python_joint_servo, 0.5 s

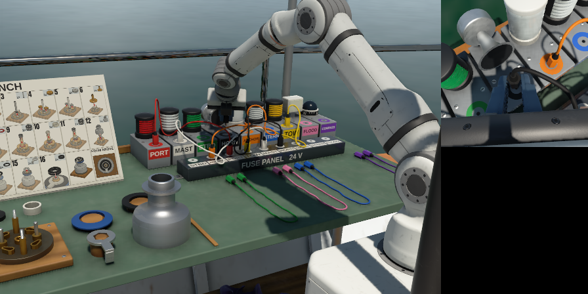R joints -7 46 77 -50 31 -105, 827 4 975, 57 -33 -75, -51 -86 0, 16. Torso joints 497. Camera -517 771 1429, 82 -46 -34, -48 -88 3
arm.servo_j([-0.121, 0.810, 1.347, -0.871, 0.547, -1.826])
arm.gripper.move(0.016)
torso.move(0.497)

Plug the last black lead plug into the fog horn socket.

arm.servo_j([-0.119, 0.849, 1.356, -0.910, 0.517, -1.776])
arm.gripper.move(0.000)
